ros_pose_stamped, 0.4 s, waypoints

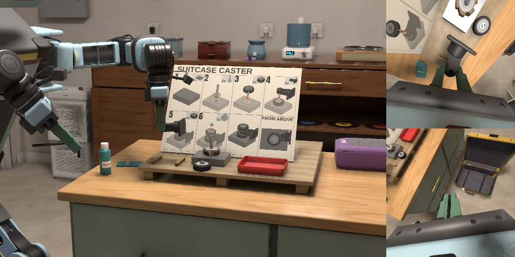R 514 -38 873, 41 49 -77, 76 -64 0, 4. L 401 420 813, 4 0 -100, 56 -83 2, 26. Base. Camera 1309 -791 1154, -54 81 -23, 84 55 -1
right_pose: {position: {x: 0.5144, y: -0.0384, z: 0.8726}, orientation: {x: -0.853, y: -0.396, z: -0.307, w: 0.143}}
right_gripper: {position: 0.0043}
left_pose: {position: {x: 0.4007, y: 0.4199, z: 0.8129}, orientation: {x: 0.957, y: 0.290, z: 0.020, w: 0.004}}
left_gripper: {position: 0.0263}
base: {forward: 0.0000, left: 0.0000, turn_left: 0.000}

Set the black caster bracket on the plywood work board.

right_pose: {position: {x: 0.5146, y: -0.0382, z: 0.8725}, orientation: {x: -0.853, y: -0.396, z: -0.307, w: 0.143}}
right_gripper: {position: 0.0001}
left_pose: {position: {x: 0.3848, y: 0.4099, z: 0.7452}, orientation: {x: 0.957, y: 0.288, z: 0.019, w: 0.004}}
left_gripper: {position: 0.0177}
